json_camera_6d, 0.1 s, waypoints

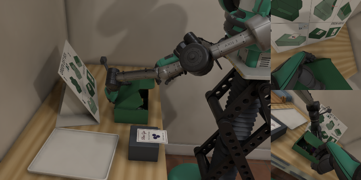R 124 -38 1104, -6 87 49, -100 -8 1, 17, tips 15 29 124, 21 64 126, 4 58 123, -13 64 121, -28 67 109. L -67 -4 1153, 54 1 84, 73 -51 -45, 89, tips 15 4 124, 21 -99 126, 4 -99 126, -12 -103 121, -28 -101 104. Base. Camera 671, 4 -87 -49
{"right": {"position": [0.124, -0.038, 1.104], "rotation": [-0.049, 0.490, -0.870, -0.997, -0.076, 0.013], "gripper": 0.017, "thumb": [0.015, 0.029, 0.124], "index": [0.021, 0.064, 0.126], "middle": [0.004, 0.058, 0.123], "ring": [-0.013, 0.064, 0.121], "little": [-0.028, 0.067, 0.109]}, "left": {"position": [-0.067, -0.004, 1.153], "rotation": [-0.428, -0.858, 0.283, 0.728, -0.513, -0.455], "gripper": 0.089, "thumb": [0.015, 0.004, 0.124], "index": [0.021, -0.099, 0.126], "middle": [0.004, -0.099, 0.126], "ring": [-0.012, -0.103, 0.121], "little": [-0.028, -0.101, 0.104]}, "base": [0.000, 0.000, 0.000]}

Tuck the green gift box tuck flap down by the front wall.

{"right": {"position": [0.108, 0.008, 1.131], "rotation": [-0.046, 0.486, -0.873, -0.950, -0.292, -0.113], "gripper": 0.026, "thumb": [0.015, 0.029, 0.124], "index": [0.021, 0.064, 0.126], "middle": [0.004, 0.075, 0.128], "ring": [-0.013, 0.065, 0.122], "little": [-0.028, 0.067, 0.109]}, "left": {"position": [-0.065, -0.002, 1.154], "rotation": [-0.427, -0.858, 0.286, 0.728, -0.514, -0.454], "gripper": 0.091, "thumb": [0.013, 0.006, 0.125], "index": [0.021, -0.099, 0.126], "middle": [0.004, -0.098, 0.126], "ring": [-0.013, -0.096, 0.122], "little": [-0.028, -0.099, 0.105]}, "base": [0.000, 0.000, 0.000]}
